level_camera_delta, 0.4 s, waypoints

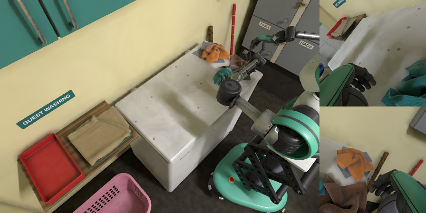R 575 905 1031, -24 97 -4, -48 -8 87, 42, tips 15 20 124, 21 76 125, 4 77 125, -12 78 121, -27 80 109. L 392 976 810, 0 100 -1, 98 0 21, 45, tips 15 -17 124, 21 -77 125, 4 -77 125, -12 -78 122, -28 -80 109. Base. Camera 1906, -3 83 56, 100 4 0

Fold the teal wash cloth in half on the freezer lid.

R502501502500500500503t500496500i500502500m500501500r500500500l500500500 L505502502501498500501t500501500i501500500m500500500r500499500l500499500 B500500500
